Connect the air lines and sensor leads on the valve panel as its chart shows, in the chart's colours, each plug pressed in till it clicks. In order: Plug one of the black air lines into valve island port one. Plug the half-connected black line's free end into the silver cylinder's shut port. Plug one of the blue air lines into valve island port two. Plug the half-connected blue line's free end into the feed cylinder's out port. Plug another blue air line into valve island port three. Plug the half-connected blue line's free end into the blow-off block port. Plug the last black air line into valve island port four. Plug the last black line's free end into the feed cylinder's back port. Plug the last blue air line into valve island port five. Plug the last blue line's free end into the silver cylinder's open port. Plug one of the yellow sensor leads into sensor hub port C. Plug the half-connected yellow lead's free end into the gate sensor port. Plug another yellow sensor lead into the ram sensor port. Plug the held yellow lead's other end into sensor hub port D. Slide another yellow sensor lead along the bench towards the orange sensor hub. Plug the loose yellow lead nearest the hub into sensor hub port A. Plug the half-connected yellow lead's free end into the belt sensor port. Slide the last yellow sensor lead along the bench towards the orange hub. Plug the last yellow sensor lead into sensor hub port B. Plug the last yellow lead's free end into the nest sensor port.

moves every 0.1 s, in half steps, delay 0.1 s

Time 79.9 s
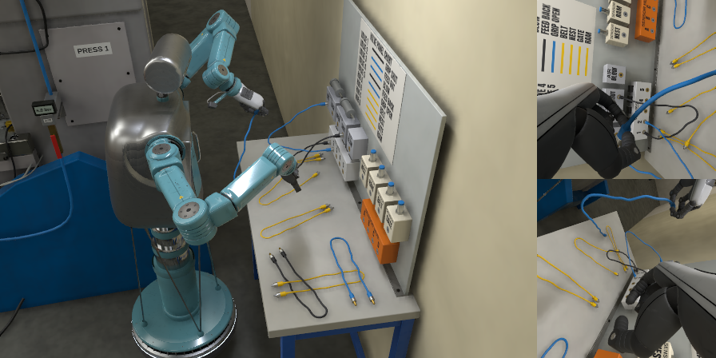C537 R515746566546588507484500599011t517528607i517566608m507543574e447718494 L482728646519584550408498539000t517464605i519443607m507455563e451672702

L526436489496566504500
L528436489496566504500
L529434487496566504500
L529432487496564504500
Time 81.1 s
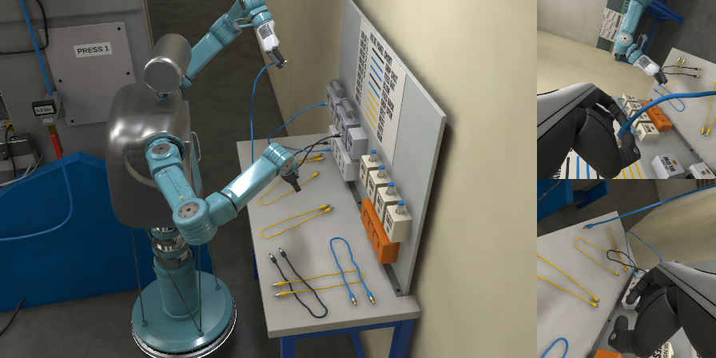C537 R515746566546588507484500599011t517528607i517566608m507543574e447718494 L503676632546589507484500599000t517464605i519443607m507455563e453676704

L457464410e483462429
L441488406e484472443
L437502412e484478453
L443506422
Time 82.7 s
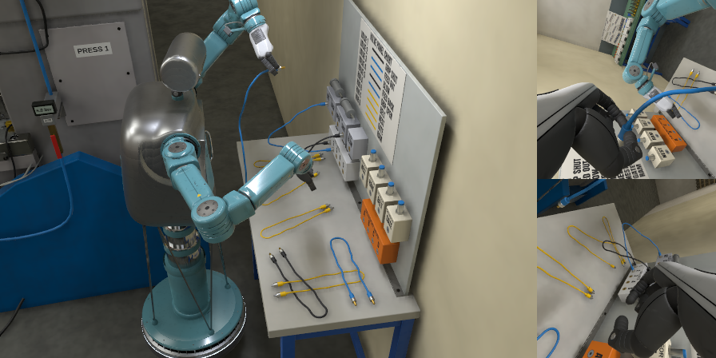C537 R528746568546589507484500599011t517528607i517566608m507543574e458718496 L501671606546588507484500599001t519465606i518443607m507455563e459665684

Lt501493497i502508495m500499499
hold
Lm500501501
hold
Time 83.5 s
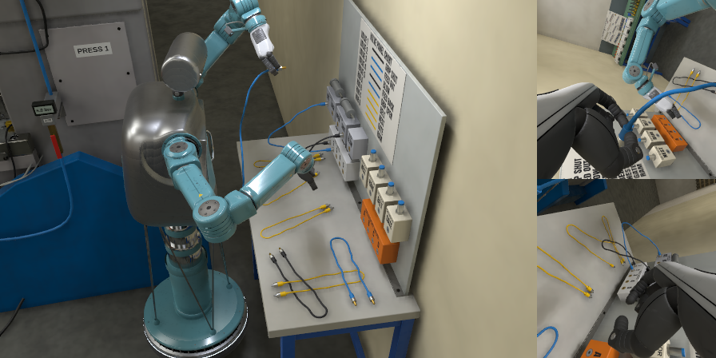C537 R527745567546588507484500599011t517528607i517566608m507543574e460718496 L500670606546588507484500599002t519466607i519443607m507455562e460665684

hold
R509498478 L529512485500500502500e501500482
R522496457500500498500 L559524470500500504500e503504462
R532496437502500496500 L580538459500500504500e504508446
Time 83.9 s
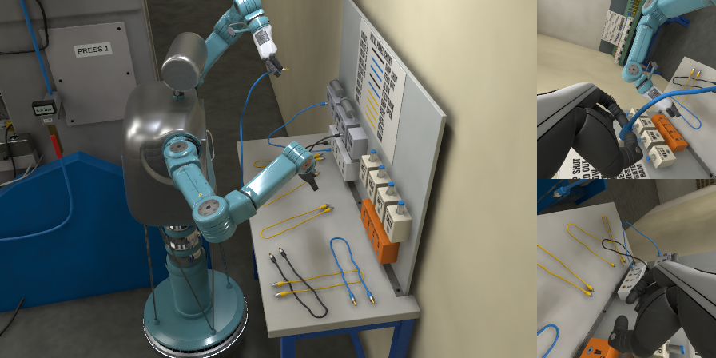C537 R528745565547588507484500599011t517528607i517566608m507543574e460718496 L504672604546589507484500599002t519466607i519443607m507455562e460665683

R537498429502500496500 L580548459t500490495i501510494e512518446
R533496433500500496500 L561558470498500502500t500488494i501511493e521526471
R526494447 L537566483t501486493i503513492e526526499
R515496471 L518572493t501487494i503512493e523522523
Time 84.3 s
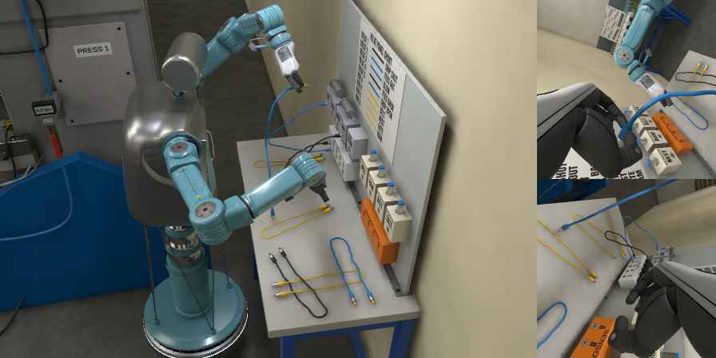C537 R535744551549587508484500599011t517528607i517566608m507543574e457719495 L518683597543590507484500599002t519466606i518443607m507455562e463669673

L506574500t501492496i502508495e523518533
R500500498 L500572506i502508496e519514541
L497572516t500492497
L495572540t500490495i501510494
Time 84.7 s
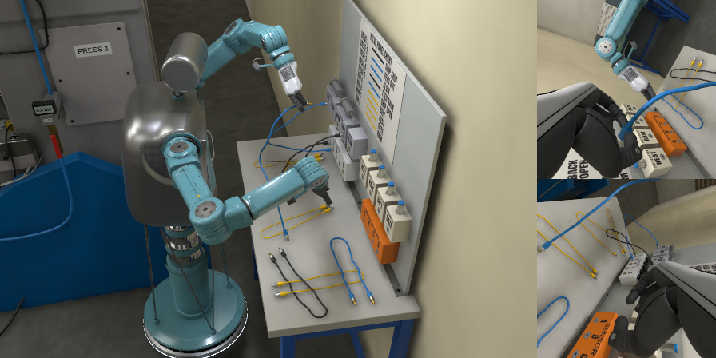C537 R537744549549587508484500599011t517528607i517566608m507543574e458719495 L519698597544590507484500599002t519466607i519443607m507455562e467673679

L492570564t501488494i502511493
L491566584t501486493i503513492
L489562594t501485492i502514491
L488562596t503483491i500516490
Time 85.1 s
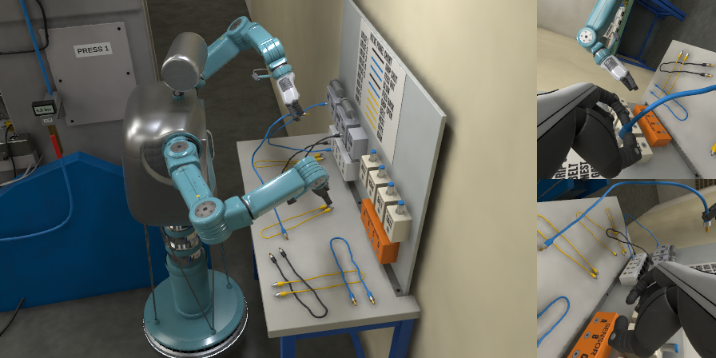C537 R537744549549587508484500599011t517528607i517566608m507543574e457719495 L517712611544590507484501599001t517465606i521443607m507455562e469676695

L486562596t503483490i502516489
L488564596e477534593
L488564598t503483491e471536589
L488562598e465538585
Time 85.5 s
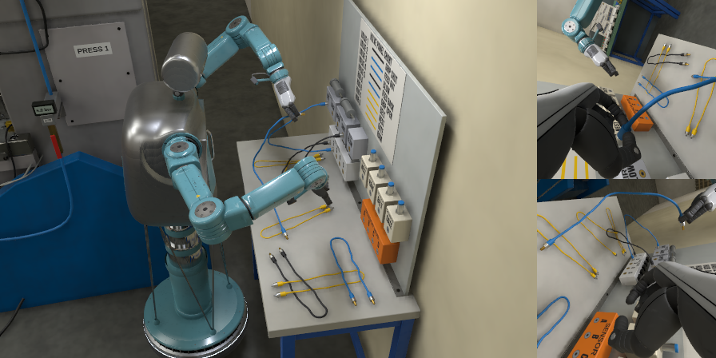C537 R537744549549587508484500599011t517528607i517566608m507543574e457719495 L515726631544590506484501599001t517465606i520443607m507455562e466683716

L488562596
L486562596
L489562594t503485492i502515490
L489556586t502489495i501512493m500499499
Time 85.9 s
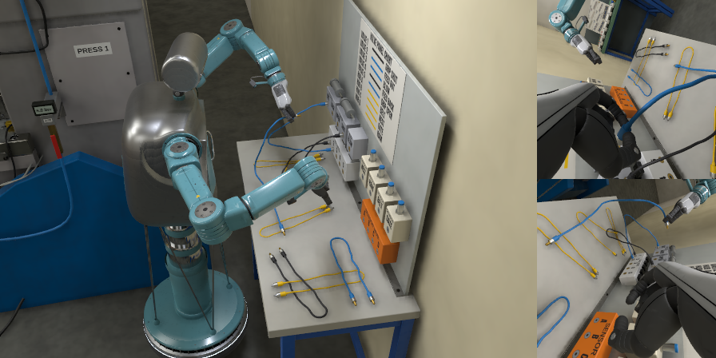C537 R537744549549587508484500599011t517528607i517566608m507543574e457719495 L512739651544590506484501599001t517465606i520443607m507455562e458693734

L491546572t502492497i501509495
L494528542t502493497i498508495
Lm500500501
L500500500
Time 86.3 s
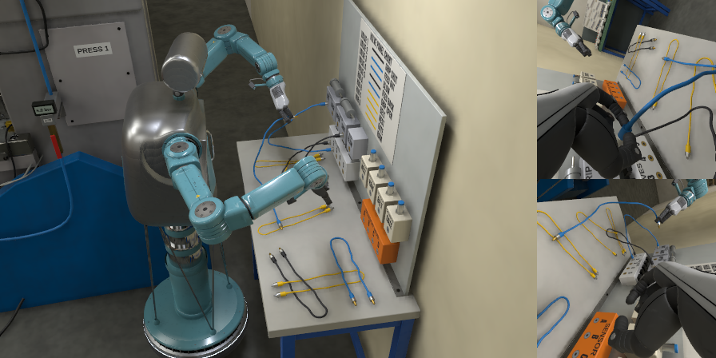C537 R537744549549587508484500599011t517528607i517566608m507543574e457719495 L511747663544590506484501599002t518466606i519443607m507454562e450702744

hold
hold
hold
L500500500
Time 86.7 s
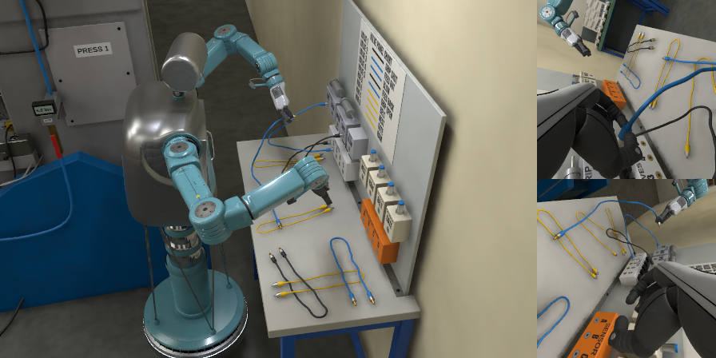C537 R537744549549587508484500599011t517528607i517566608m507543574e457719495 L511747663543590507484500599002t519466606i519443607m507454563e450702744

hold
hold
Li501507496
hold
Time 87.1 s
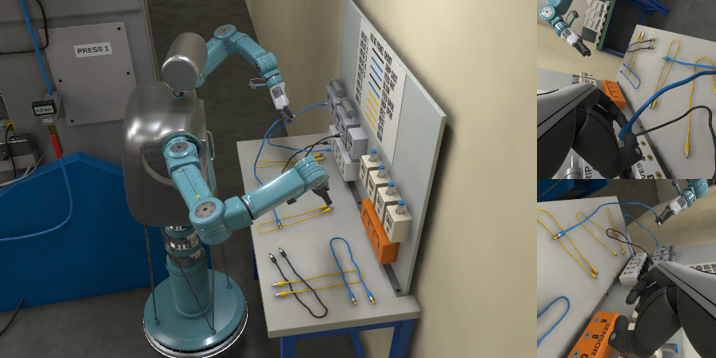C537 R537744549549587508484500599011t517528607i517566608m507543574e457719495 L511747663543590507484500599002t519466606i519443607m507454563e450702744

hold
hold
R495512514500518498500
R491524528498538496500
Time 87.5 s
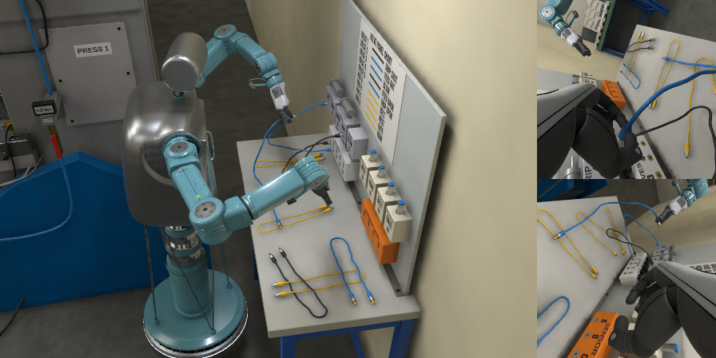C537 R537744549549587507486500599011t517528607i517566608m507543574e457719495 L511747663543590507484500599002t519466606i518443607m507454563e450702744

R485534537498552496500
R482536541500558496500
R480538545500560494500
R482538545498560494500
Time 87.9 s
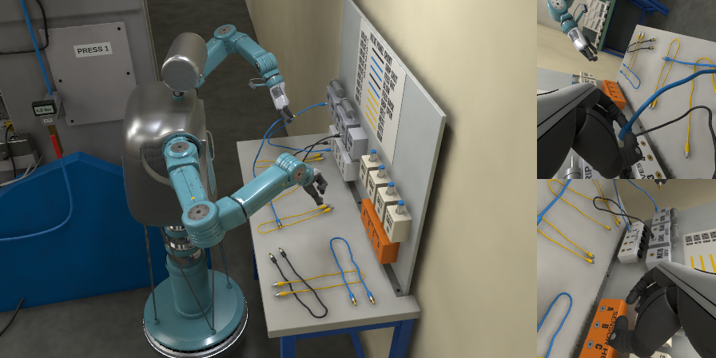C537 R534751556551585487523501597011t517528607i517566608m507543574e453720493 L511747663543590507484500599002t519466606i518443607m507454563e450702744

R482538545498562494500
R484538545498562496500
R486538546498562496500
R486536546498564494500e604510562
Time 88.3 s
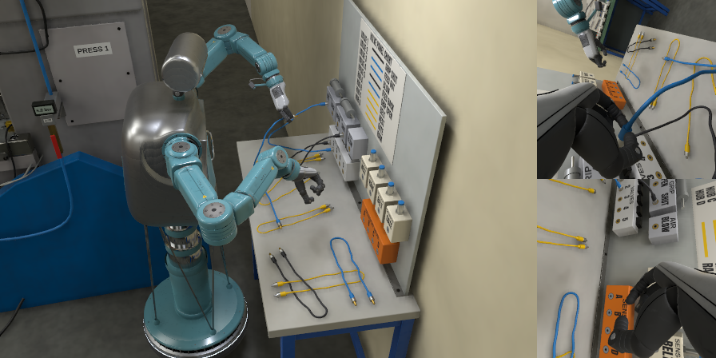C537 R530760564543583465562502579011t517528607i517566608m507543574e461721496 L511747663543590507484500599002t519466606i518443607m507454563e450702744

R484536545496564494500 Le500492496
R484538545496562494500
R480550557496556496500
R473560569496546498500e589538623
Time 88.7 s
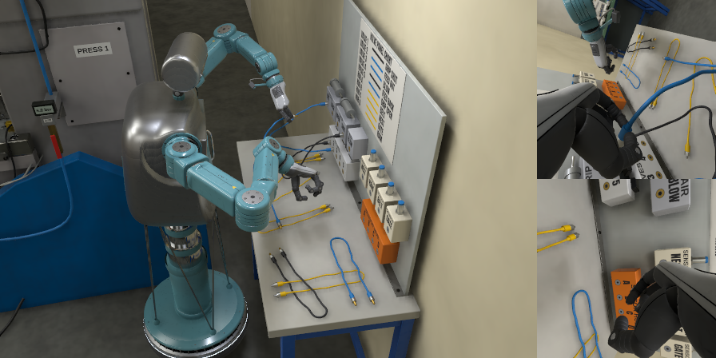C537 R526768573526581448590500544011t517528607i517566608m507543574e483724512 L511747663544590507484500599002t519466606i518443607m507454563e450701744

R467566575496528500500e572518619
R461568571498512500500e552498604
R444566552e535492585
R425560529e523496571
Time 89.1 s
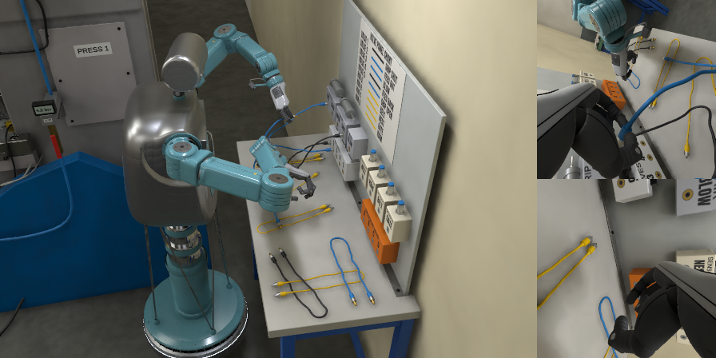C537 R518781588517580442596500528011t517528607i517566608m507543574e498729536 L511747663543590507484500599002t519466606i518443607m507454563e450701744

R414560507e516502559
R418562493e514496559
R448568492e510502550
R478568495e503520534
